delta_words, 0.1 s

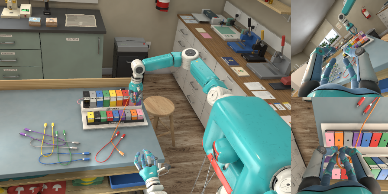R 56 975 1379, 2 100 -5, -86 4 51, 6, tips 0 -14 122, 8 0 122, 0 5 121, -8 0 121. L 108 942 927, -31 -25 92, 95 -1 32, 30, tips 0 22 124, 22 0 123, 0 -22 123, -22 0 123. Base. Camera 1123, 7 56 82, 99 -12 0

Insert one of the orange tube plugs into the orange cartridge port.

R left 1 down 11 away 13 tipaway 3 tipleft 1 close 6t500526482i465500468m500468469r533500471 L right 1 up 1 close 1t500500500i500500500m500500500r500500500 B500500500
